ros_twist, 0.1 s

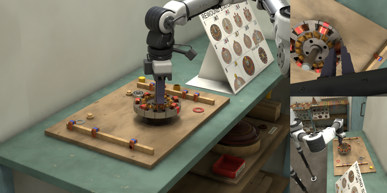R 604 49 112, 0 0 -100, -62 78 0, 11. Base. Camera -21 1125 656, 49 -78 -40, -85 -53 0

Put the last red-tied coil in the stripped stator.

twist: {linear: {x: 0.002, y: -0.001, z: -0.041}, angular: {x: 0.02, y: -0.07, z: -0.01}}
gripper: {position: 0.000}
cmd_vel: {linear: {x: 0.000, y: 0.000}, angular: {z: 0.00}}
